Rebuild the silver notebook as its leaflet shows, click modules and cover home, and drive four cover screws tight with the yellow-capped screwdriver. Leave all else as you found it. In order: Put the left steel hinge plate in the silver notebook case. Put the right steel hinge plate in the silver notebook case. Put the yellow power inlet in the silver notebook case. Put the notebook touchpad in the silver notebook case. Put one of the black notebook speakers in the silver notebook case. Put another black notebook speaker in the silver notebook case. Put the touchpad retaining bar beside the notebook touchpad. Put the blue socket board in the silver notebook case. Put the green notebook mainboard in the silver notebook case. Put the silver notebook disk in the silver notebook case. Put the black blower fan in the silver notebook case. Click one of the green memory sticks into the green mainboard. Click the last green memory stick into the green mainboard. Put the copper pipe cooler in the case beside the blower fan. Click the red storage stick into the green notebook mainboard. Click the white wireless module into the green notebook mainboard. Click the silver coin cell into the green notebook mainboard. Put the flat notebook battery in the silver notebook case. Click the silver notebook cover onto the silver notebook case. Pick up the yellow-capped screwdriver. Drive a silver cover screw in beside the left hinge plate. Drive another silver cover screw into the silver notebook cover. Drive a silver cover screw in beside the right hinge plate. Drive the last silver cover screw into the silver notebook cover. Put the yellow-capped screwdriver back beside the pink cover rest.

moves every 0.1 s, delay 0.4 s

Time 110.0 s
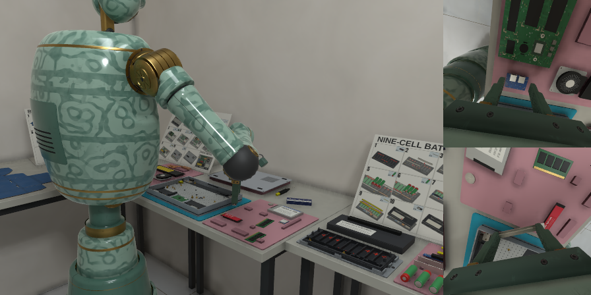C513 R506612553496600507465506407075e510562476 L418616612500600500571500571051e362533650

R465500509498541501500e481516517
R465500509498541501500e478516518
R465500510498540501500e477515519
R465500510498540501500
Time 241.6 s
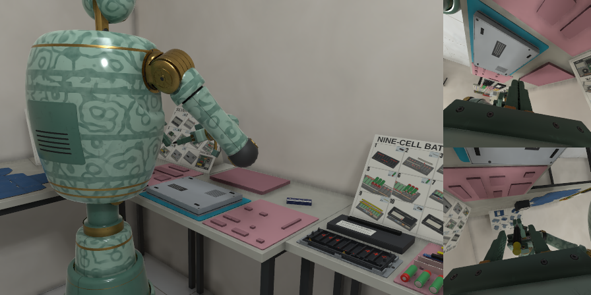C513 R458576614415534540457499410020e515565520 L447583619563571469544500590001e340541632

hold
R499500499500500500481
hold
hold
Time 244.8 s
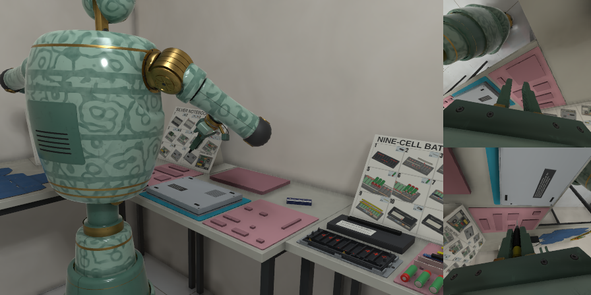C513 R473584611451584523457499410014e527549531 L373590627523597496495505600022e295516613

R517504496492500484500e499491515 L462507501501492510500
R517504496492500484500 L476504500500495507500
R517504496492500484500 L490502500
R516503496493500485500
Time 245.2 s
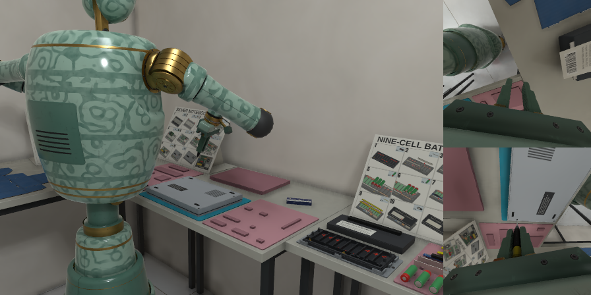C513 R479586609469594515457500410014e529544537 L353595628506600500479502598022e288509604

R514502496494500487500 L500500500
R510501497496500490500
hold
hold
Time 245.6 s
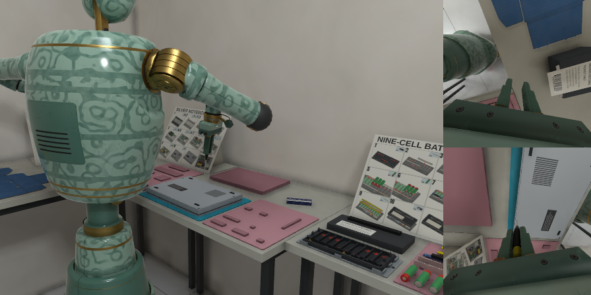C513 R487588608491599504457499410014e529539543 L347596628500600500475500597022e288508602

hold
R500499499
R500494499e503488501 L500495500e500495499
R500486500e504472502 L500486500e499488499
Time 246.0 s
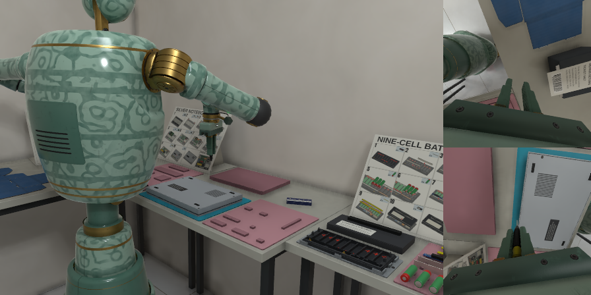C513 R489588607499600500456500410014e528537546 L347596628500600500475500597022e288508603

R500477500e503462502 L500478499501500500500e499480498
R500473499e502461501 L500474499e499477498
R500472499e501462501 L500472499e499477497
R500475499e500466501 L500475500e499479498
R500479500e499470501 L500479501e500481499
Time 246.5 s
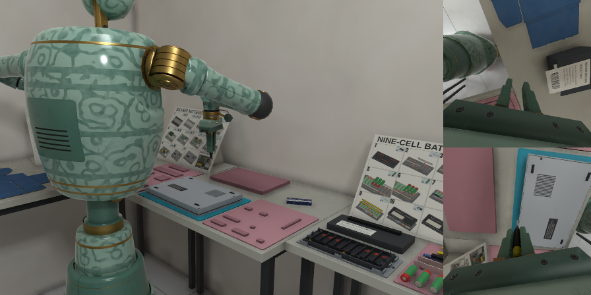C513 R489581607500600500457500410014e529528546 L347589628500600501475499597022e287503602

R500486500e498475500 L500486499499500500500e501485501
R500494500e499485501
L500499500
hold
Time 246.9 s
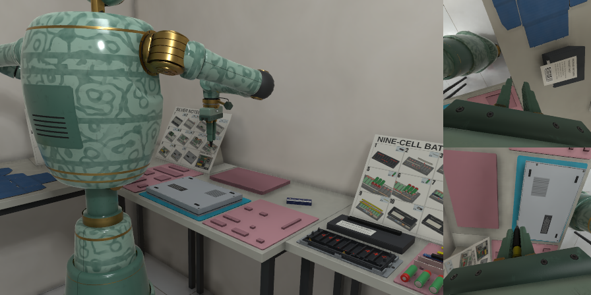C513 R489572607499600500456500410014e530513547 L347580628500600501475499597022e287494601

hold
hold
B500499500
B498493500
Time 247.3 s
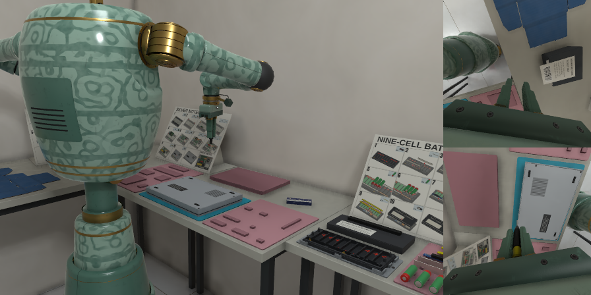C513 R489571607499600500456500410014e530509547 L347579628500600500475500597022e287492601

B495483501
B493477501
B494479500
B497489500
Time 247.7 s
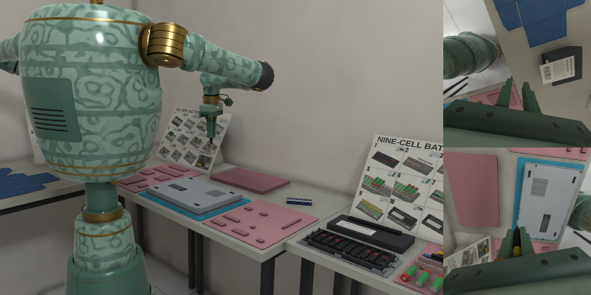C513 R490571607500600500456500410014e530509546 L347579628500600500475500597022e288492601

hold
hold
hold
hold
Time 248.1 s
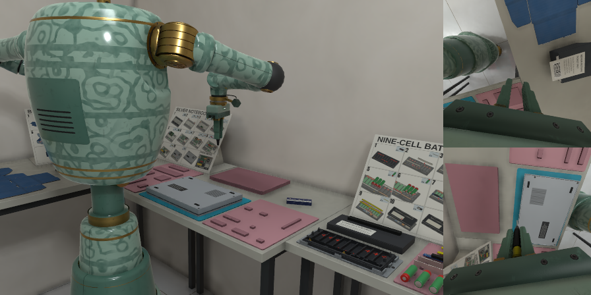C513 R497571601499600500457500410014e536509541 L354578621500600500475500597022e294492595

hold
hold
hold
R509503496500503500500
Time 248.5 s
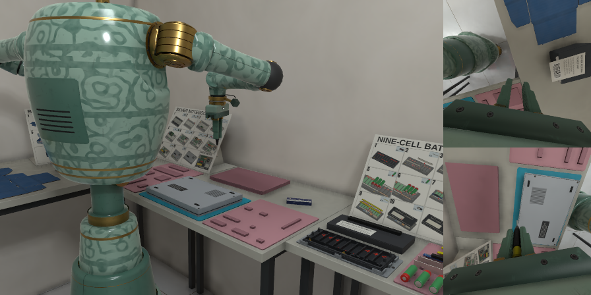C513 R496571601499600500457500410014e536509541 L354578622500600500475500597022e294492595

R520506491500506500500
R533511486500510500500
R541514483500513500500
R546516481500515500500
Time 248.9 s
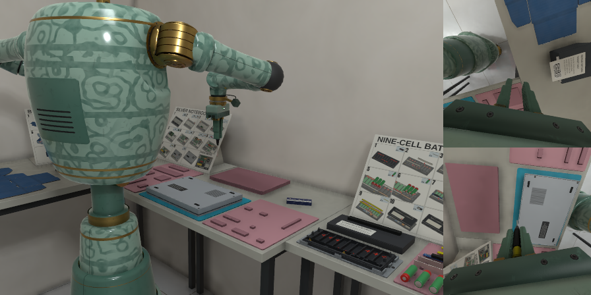C513 R497571601500600500455500411014e537509540 L353579622500600500475500597022e294492595

R548516480500516499500
R549516479500516499500
R548516480500516499500
R548516480500515500500
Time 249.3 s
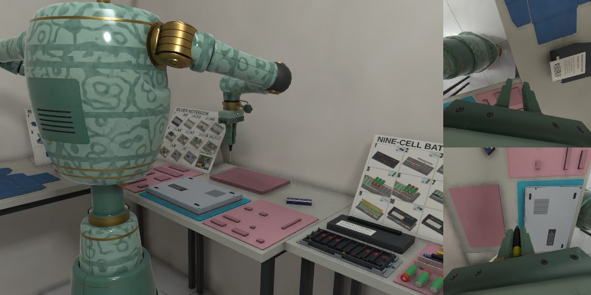C513 R515578593499600500438499422014e542510528 L353579622500600500475500597022e294492595

R548516480500515500500
R548516480500516499500
R547516480500516499500
R545515482501515499500
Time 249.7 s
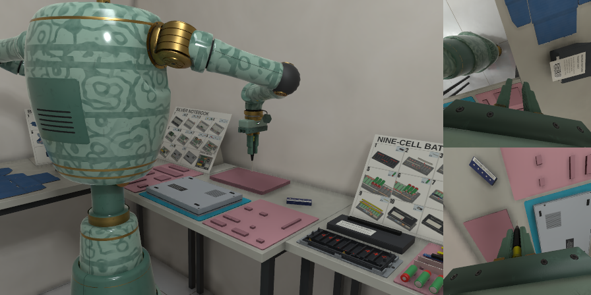C513 R533584586499600500423499436014e545510517 L353579622500600500475500597022e294492595

R541515483500514499500
R529514487500510500500
R517514493500505500500
R507514497
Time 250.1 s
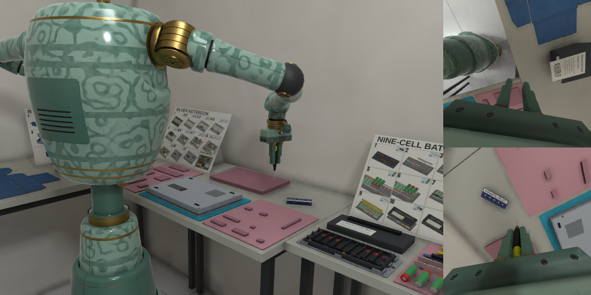C513 R553591578500600500411500455014e545510510 L353579622500600500475500597022e294492595

R502513499
R501508499
hold
hold
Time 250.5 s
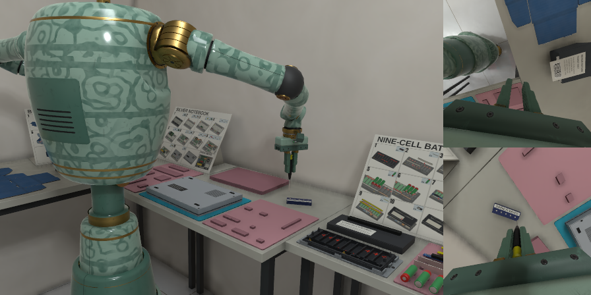C513 R562598574499600499407499464014e545513510 L353579622500600500475500597022e294492595

hold
hold
hold
hold
hold
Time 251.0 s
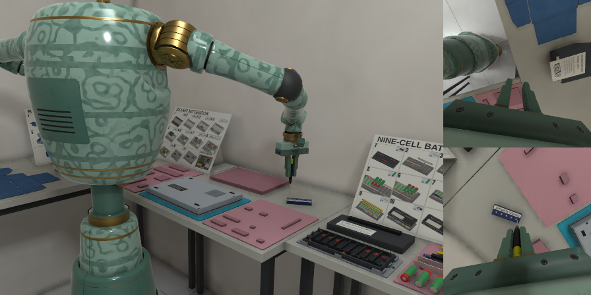C513 R562600574500600499407500464014e544514511 L354579622500600500475500597022e294492595

hold
R501505502
R503510503
R502509503
R501505501
R500503500
R500503499
R500504499
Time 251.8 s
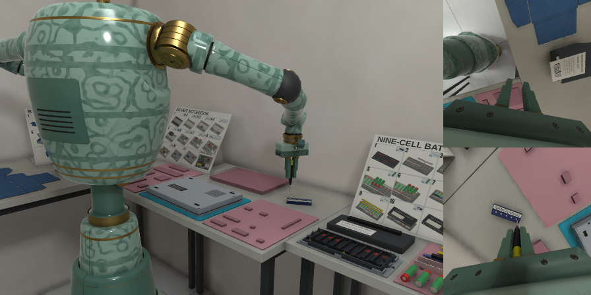C513 R563602574500600499407499464014e543516513 L353579622500600500475500597022e294492595

hold
hold
hold
hold
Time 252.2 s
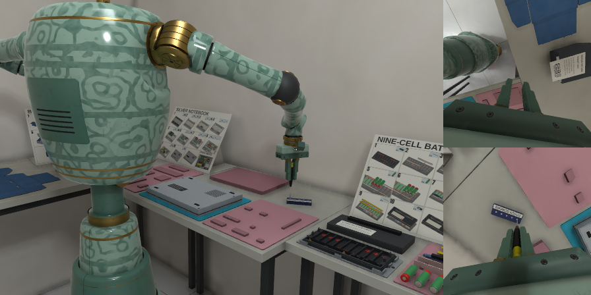C513 R563603575500600500407500464014e543516513 L353579622500600500475500597022e294492595

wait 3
R501501499
R501499499
R501498499
R500497499
hold
R499497500
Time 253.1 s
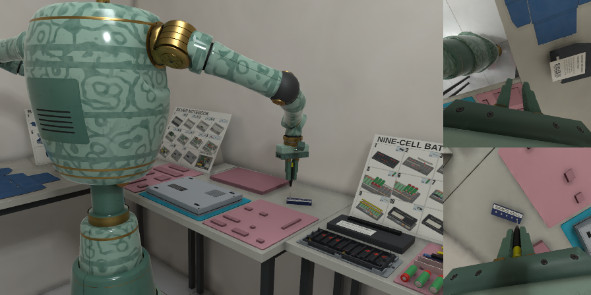C513 R563603575500600500407500464014e543516513 L353579622500600500475500597022e294492595

R500497500
R500496500
hold
hold
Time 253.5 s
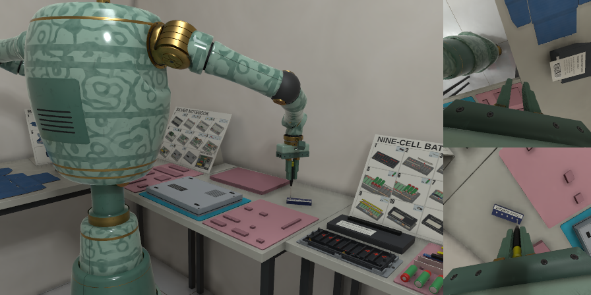C513 R563602574500600499407500464014e543515512 L353579622500600500475500597022e294492595

hold
hold
hold
R500499499
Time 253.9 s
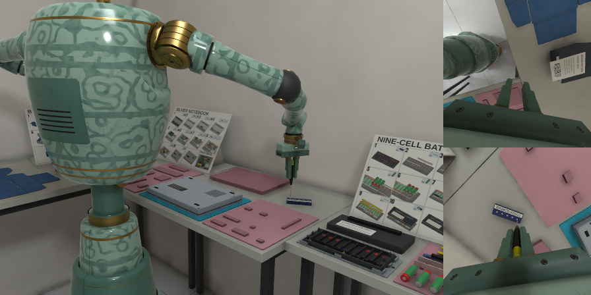C513 R563601574500600499407500464014e544515512 L353579622500600500475500597022e294492595

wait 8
R500501500
R500502500
R500503500
R500503500
R499503500
R499503500
hold
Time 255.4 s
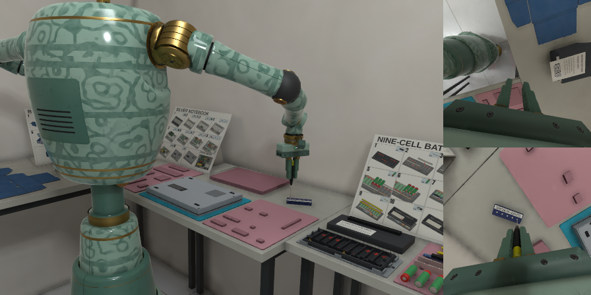C513 R563602574500600499407500464014e543515512 L353579622500600500475500597022e294492595

hold
hold
hold
hold
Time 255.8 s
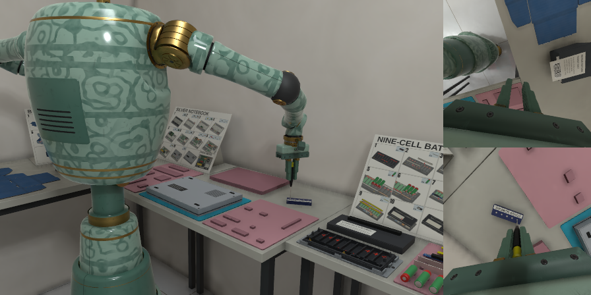C513 R563603575500600500407500464014e543516513 L353579622500600500475500597022e294492595

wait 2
R500499499
hold
R500498500
hold
R500497500
R500497500
R500496500
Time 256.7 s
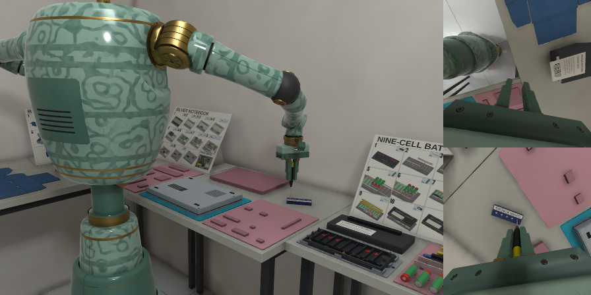C513 R563603574500600499407500464014e543516512 L354579622500600500475500597022e294492595

R500496500
hold
hold
hold
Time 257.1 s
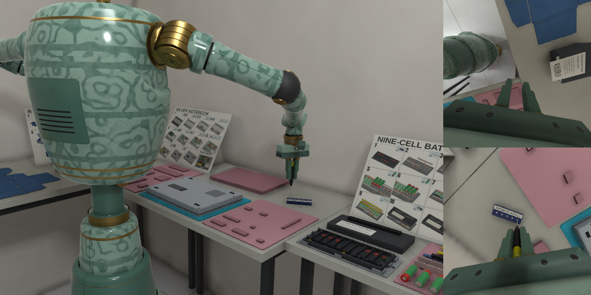C513 R563602574500600499407500464014e543515512 L353579622500600500475500597022e294492595

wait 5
R500500500
R500502500
R500503500
R499503500501500500500
R499503500
R500502499
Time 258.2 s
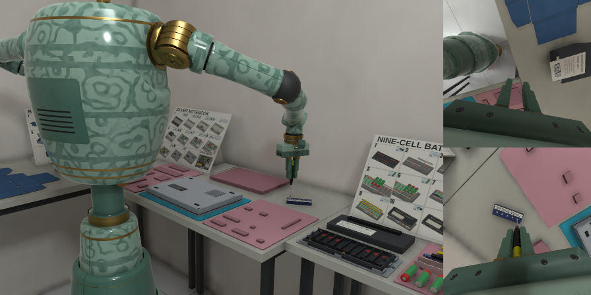C513 R563602574500600499407500464014e543515512 L353579622500600500475500597022e294492595

R500501499
hold
hold
R500500500
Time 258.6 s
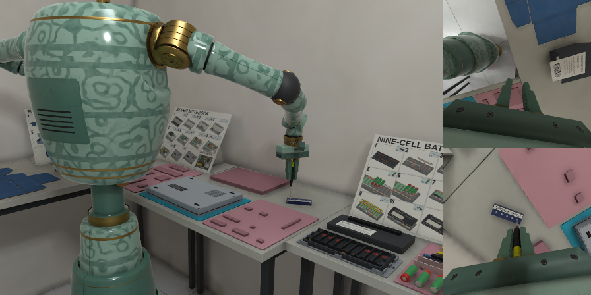C513 R563603574500600500407500464014e543516512 L353579622500600500475500597022e294492595

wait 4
R500499500
hold
R500498500
hold
R500497500
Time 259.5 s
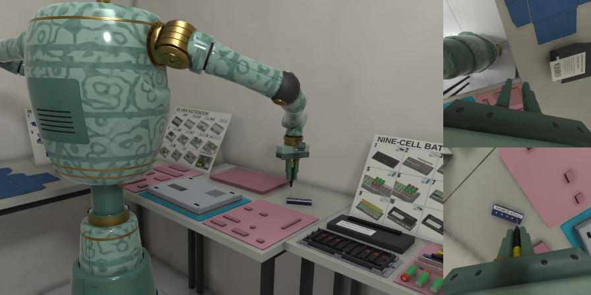C513 R563603574500600500407500464014e543516512 L353579622500600500475500597022e294492595

R500497499
R500496499
R500496500
hold
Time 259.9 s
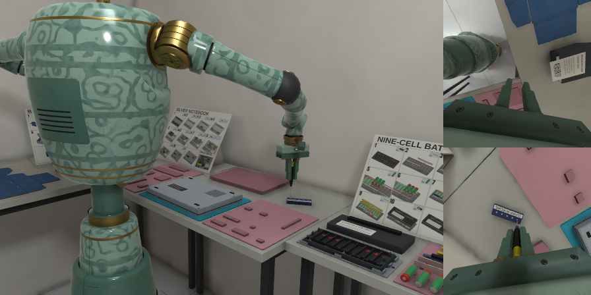C513 R563603574500600500407500464014e543516512 L353579622500600500475500597022e294492595

hold
hold
hold
hold
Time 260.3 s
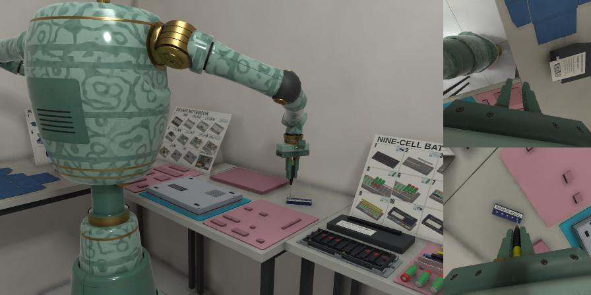C513 R563601574500600500407500464014e544515512 L353579622500600500475500597022e294492595

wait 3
R500501499
R500502499
R500503500
R500503500
R500503500
R499502500
hold
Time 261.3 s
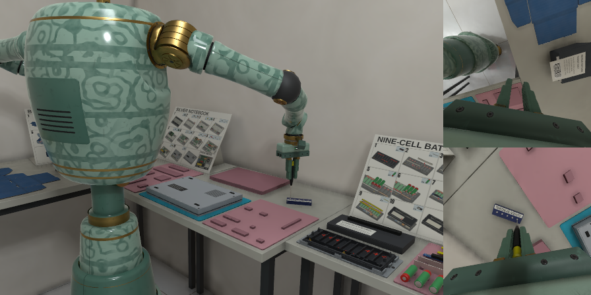C513 R563602574500600500407500464014e543515512 L353579622500600500475500597022e294492595

hold
hold
hold
hold
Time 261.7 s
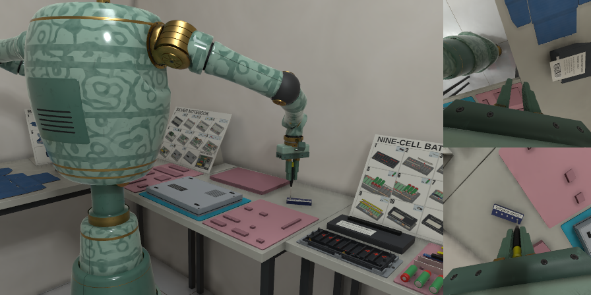C513 R563603574500600500407500464014e543516512 L353579622500600500475500597022e294492595

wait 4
R500498500
hold
R500498499
R500498499
R500497500
R500496500
R500496500
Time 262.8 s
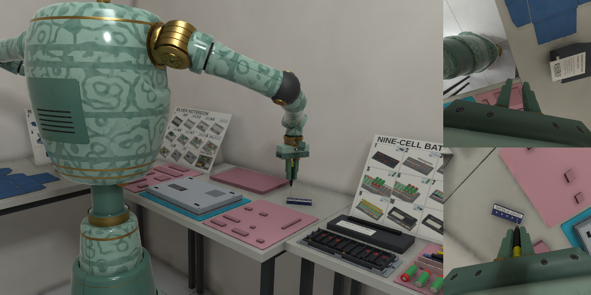C513 R563603574500600500407500464014e543516512 L353579622500600500475500597022e294492595

hold
hold
hold
hold
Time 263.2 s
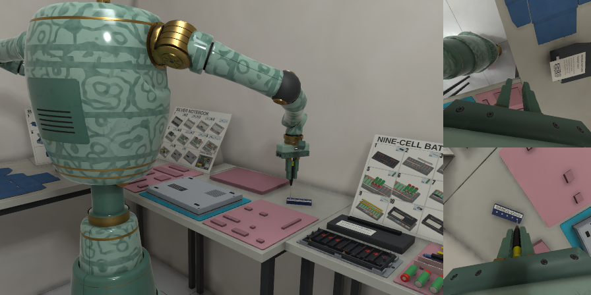C513 R563602574500600500407500464014e544515512 L353579622500600500475500597022e294492595

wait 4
R500500500499500500500
R500502500
R500503500
R499503500
R499503500
hold
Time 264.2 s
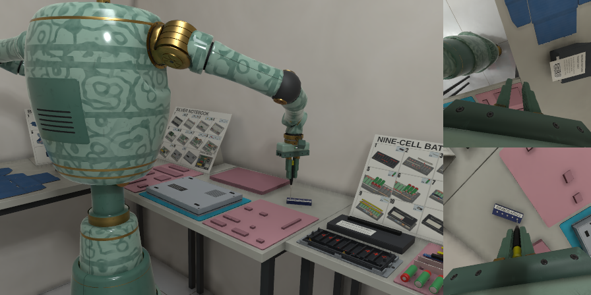C513 R563601574500600500407500464014e543515512 L353579622500600500475500597022e294492595

R500501499
hold
hold
hold
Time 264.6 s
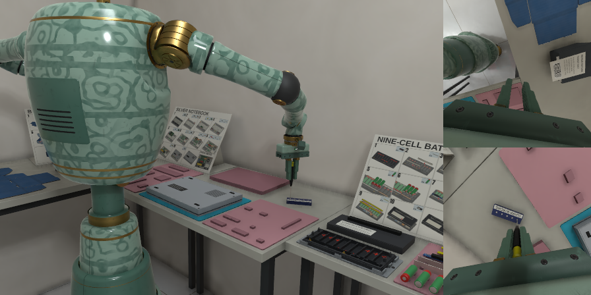C513 R563603575500600499407500464014e543516513 L353579622500600500475500597022e294492595

hold
hold
hold
hold
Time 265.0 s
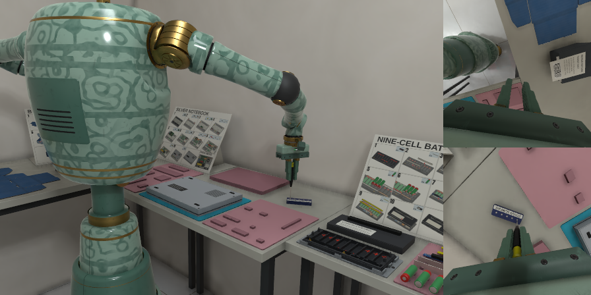C513 R563603574500600500407500464014e543516513 L353579622500600500475500597022e294492595

R500499500
hold
R500498500
R500497500
hold
R499498500
R499497500
